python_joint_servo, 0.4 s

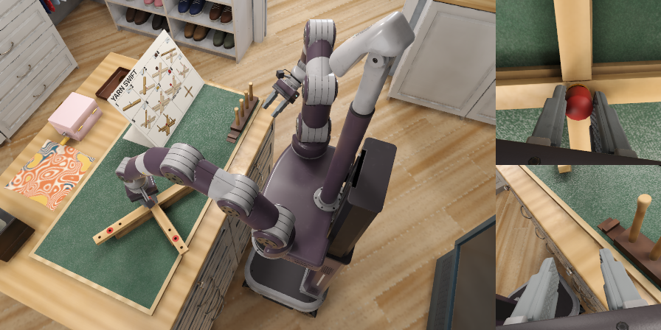R joints 69 7 42 108 -138 -70 -162, 258 -310 151, 40 71 -58, 87 -50 -1, 46. L joints 1 41 10 83 0 46 -45, 529 196 93, 0 0 -100, 70 72 0, 29. Torso joints 763. Base. Camera -36 528 1214, 22 -46 -86, -92 -39 -3
right.servo_j([1.205, 0.129, 0.740, 1.890, -2.404, -1.215, -2.821])
right.gripper.move(0.046)
left.servo_j([0.017, 0.709, 0.183, 1.444, 0.003, 0.805, -0.788])
left.gripper.move(0.029)
torso.move(0.763)
base.move(0.000, 0.000, 0.000)

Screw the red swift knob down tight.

left.servo_j([0.013, 0.700, 0.194, 1.443, -0.001, 0.796, -1.641])
left.gripper.move(0.000)
